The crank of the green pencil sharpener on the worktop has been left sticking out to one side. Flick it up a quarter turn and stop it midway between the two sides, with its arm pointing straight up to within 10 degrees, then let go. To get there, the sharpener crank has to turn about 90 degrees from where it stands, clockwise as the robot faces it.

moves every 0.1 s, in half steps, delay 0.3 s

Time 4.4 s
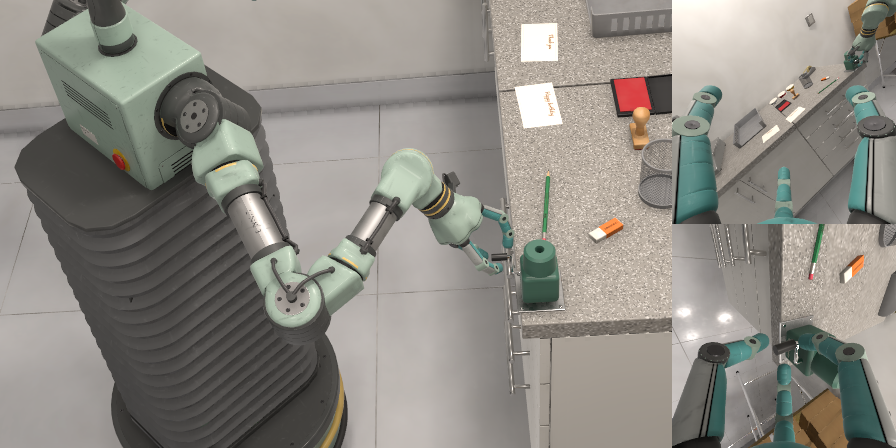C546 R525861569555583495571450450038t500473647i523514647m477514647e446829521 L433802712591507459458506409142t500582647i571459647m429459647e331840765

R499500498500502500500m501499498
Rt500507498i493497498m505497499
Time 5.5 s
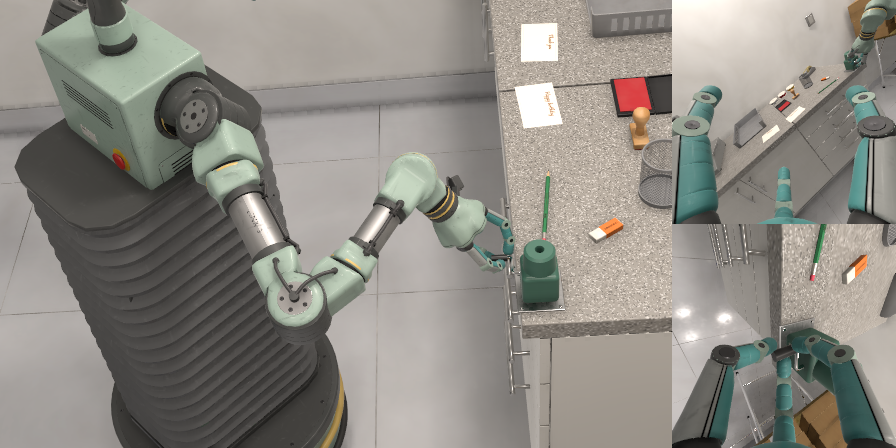C546 R526863569556583496570450449018t500482647i517509646m488507645e446829522 L433802712591507459458506409142t500582647i571459647m429459647e331840765

R498474477544500499500
R497476472544500499500
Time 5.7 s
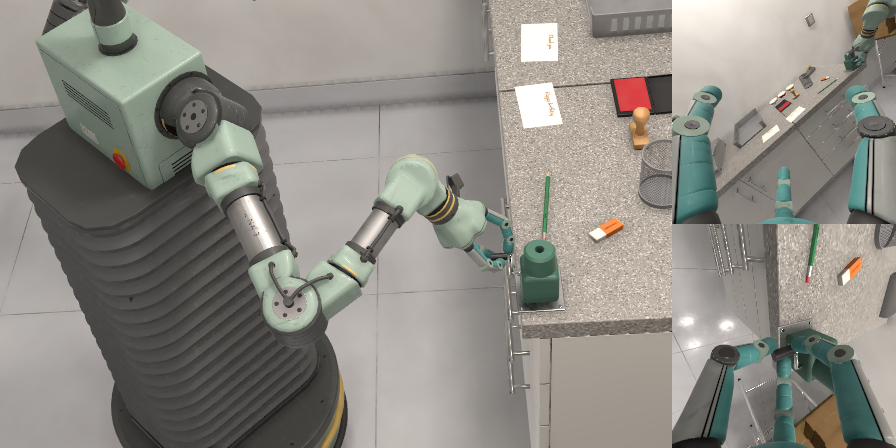C546 R526861569556583503570454446018t500482647i516509646m488507645e444832522 L433802713591507459458506409142t500582647i571459647m429459647e331840765

R497480470544500499500e473554517
R498484467544500499500t500505498i497498499e477552520
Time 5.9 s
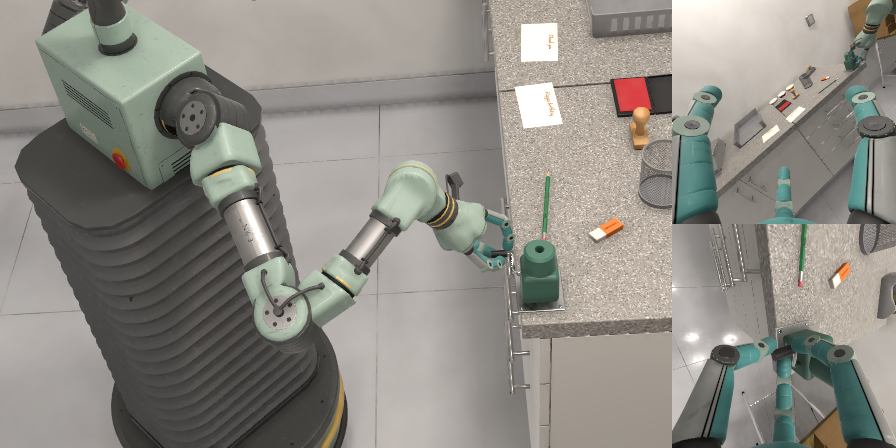C546 R526860568556582510570459442017t500482647i516509646m488507645e440836522 L433802713591507459458506409142t500582647i571459647m429459647e331840765

R498490467544500499500
R498494467542500499500
